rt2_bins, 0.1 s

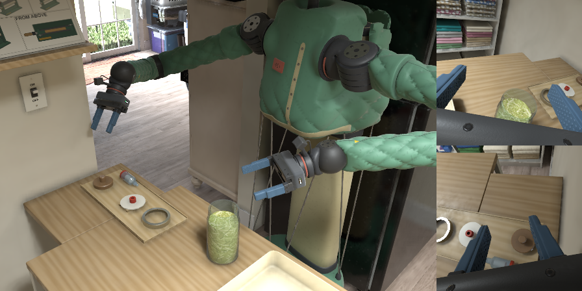R 766 -235 227, 61 37 -70, 50 -86 -2, 52. L 605 363 276, 88 -40 -26, -41 -91 0, 110. Base. Camera 1210 1044 874, -52 -71 -48, -81 58 2

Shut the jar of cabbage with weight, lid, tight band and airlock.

0 128 127 108 126 128 121 134 123 123 114 127 125 127 0 128 128 128
